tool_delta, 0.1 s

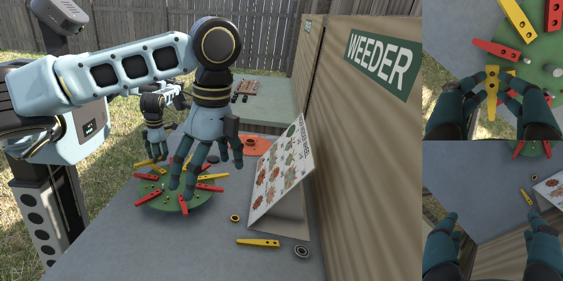R 4 260 376, 0 100 0, 69 0 72, 112, tips 19 -66 131, 19 66 131, -19 66 131, -19 -66 131. L -190 504 820, 0 100 1, 57 1 -82, 17, tips 19 16 131, 19 -17 131, -19 -17 130, -19 15 131. Base. Camera 619, 1 46 89, 100 -3 0

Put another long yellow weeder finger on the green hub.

R500500500500500500500r500500500 L456547500499499519485t500490496i500516494m500515494r500485494 B500500500
